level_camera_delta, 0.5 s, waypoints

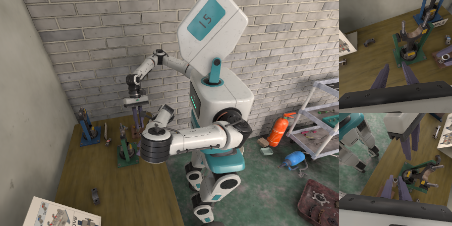R -184 651 737, 8 91 -40, -83 -17 -53, 18. L -168 681 592, -55 83 -10, -11 6 99, 46. Base. Camera 1648, -1 61 80, 100 2 0

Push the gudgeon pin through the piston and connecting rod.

R541498469533455541482 L442517396492553466500 B500500500
